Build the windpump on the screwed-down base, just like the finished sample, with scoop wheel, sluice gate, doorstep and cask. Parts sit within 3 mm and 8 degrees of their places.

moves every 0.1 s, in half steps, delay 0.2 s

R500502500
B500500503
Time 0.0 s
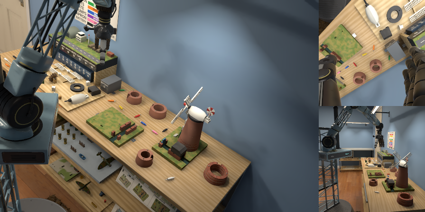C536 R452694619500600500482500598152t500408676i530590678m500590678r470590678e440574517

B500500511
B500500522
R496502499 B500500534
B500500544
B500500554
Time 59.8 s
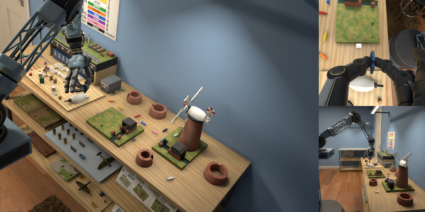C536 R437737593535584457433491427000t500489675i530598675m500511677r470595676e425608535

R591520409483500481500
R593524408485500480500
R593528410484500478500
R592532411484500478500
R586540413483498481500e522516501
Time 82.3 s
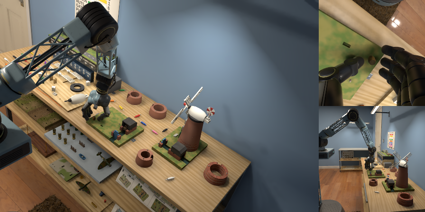C536 R455768572484599501402484513040t500468675i530531678m500532678r470531678e462609502

Rt500470498i500512500m500512500r500512500
Rt500471498i500512500m500512500r500512500
Rt500472497i500512500m500512500r500512500
Rt500475497i500512500m500512500r500512500
Rt500478497i500512500m500512500r500512500
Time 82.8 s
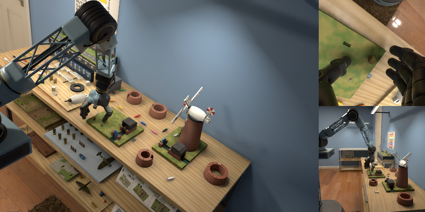C536 R455767572485599501402485513087t500438673i530549678m500549678r470549678e461608503

Rt500482498i500512500m500512500r500512500
Rt500485498i500512499m500512499r500512499
Rt500489499i500512499m500511499r500512499
Rt500493500i500511499m500511499r500511499
Rt500500502i500508500m500508500r500508500
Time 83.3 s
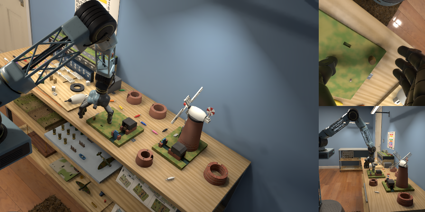C536 R455768572485599501402485513134t500410670i530567679m500567678r470567679e461608503

Rt500504503
Rt500507503
Rt500509504
Rt500511505
R497510499t500513505
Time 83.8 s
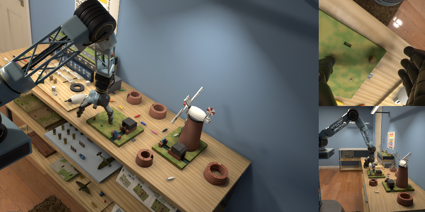C536 R455768572486599501402486513149t500406671i530578678m500578678r470578678e460608503

R496508499t500515505
R496504499t500517505
R497492497501502508500t500518505
R498482494501504508500t500516504
R503468484500510506500t500509502
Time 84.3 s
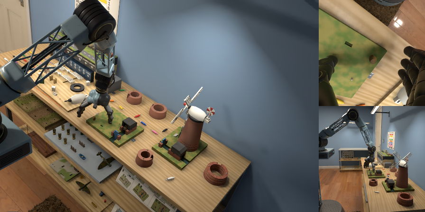C536 R455767572487599501402487513143t500412674i530578678m500578678r470578678e460607503

R507456472499518504500t500498499
R517450458496530501500t500494498
R525452445496542501500
R538460434494552502500
R548466424494558502500
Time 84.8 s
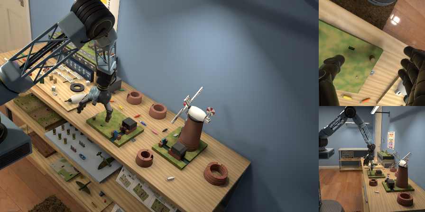C536 R457758566484599502405484526132t500424677i530578678m500578678r470578678e459600495

R558472423494560502500
R563476427494562502500
R568480429493562505500
R574480432493562505500
R579482434495562504500
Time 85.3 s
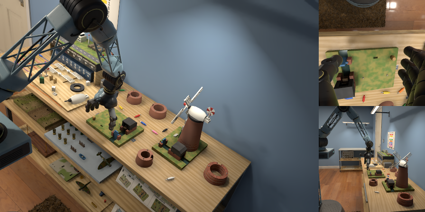C536 R469749548485599506430485570135t500420676i530578678m500578678r470578678e454589481

R582484437495562504500
R584486443496562506500
R588486448496562506500
R589486452498562505500
R590488456498560505500
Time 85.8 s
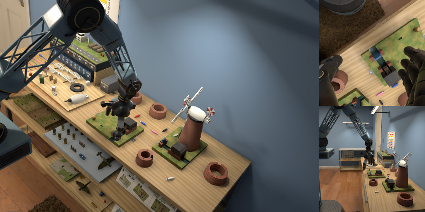C536 R489743532485598510479487597135t500420676i530578678m500578678r470578678e455586470

R593492457498562505500
R594496459498562505500
R594498459499562504500
R594498459502562506500
R595502458502562506500
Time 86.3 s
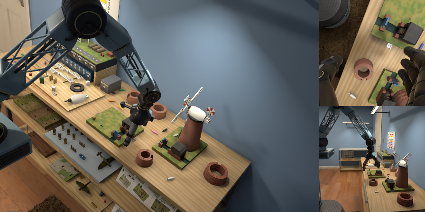C536 R513740520488598516534489593135t500420676i530578678m500578678r470578678e459588466

R594506459502562506500
R592510461501562504500
R594512459503562503500
R594512461505562502500
R595514462505562502500
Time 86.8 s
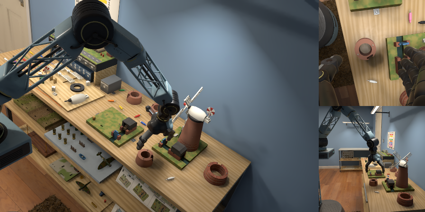C536 R537740510493597522579492561135t500420676i530578678m500578678r470578678e466595463

R595516469505562502500
R597516474504562501500
R598516478504562501500
R598516483506562500500
R597516487506562500500
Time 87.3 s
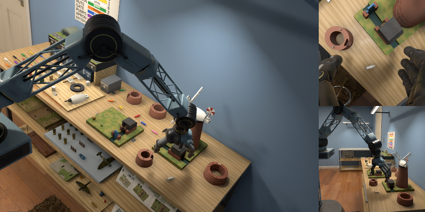C536 R562743502503596527599494509135t500420676i530578678m500578678r470578678e474604463

R599518491506562498500
R600518495505562496500
R599520497505562496500
R600522501505562496500
R598524506504562494500
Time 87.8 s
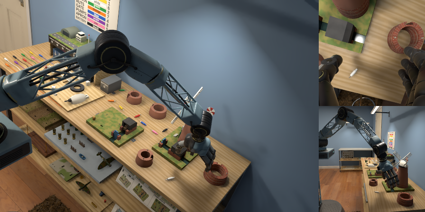C536 R588747498517595526589497455135t500420676i530578678m500578678r470578678e482618469

R591526511504558494500
R581526514504554494500
R568528512502544495500
R551526514502532493500
R531522510501520496500
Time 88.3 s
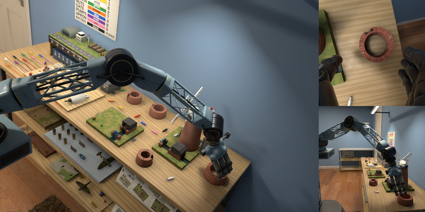C536 R612752499530594518554499416135t500420676i530578678m500578678r470578678e489637480

R515516507501512496500
R506514504
R503508501
R500504500
hold
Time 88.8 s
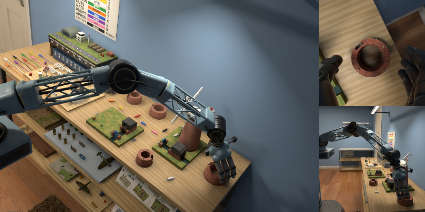C536 R620757501535593513539499408135t500420676i530578678m500578678r470578678e491648485

hold
hold
R500506500
R500510500
R501516502
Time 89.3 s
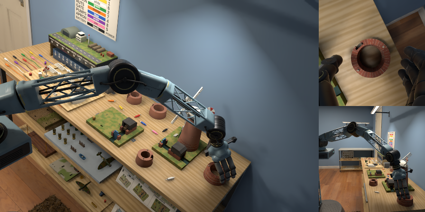C536 R620757501535593513539498408135t500420676i530578678m500578678r470578678e490648485

R503520501
R503526501
R502530499
R501532502500498500500
R501532502
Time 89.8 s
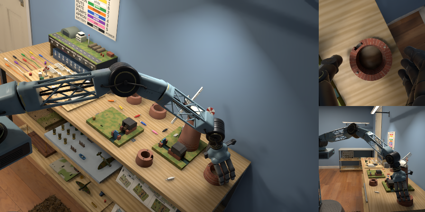C536 R620762502535593513539498408135t500420676i530578678m500578678r470578678e491651485

R503530501
R502524499
R502516499
R500510500
R501506502
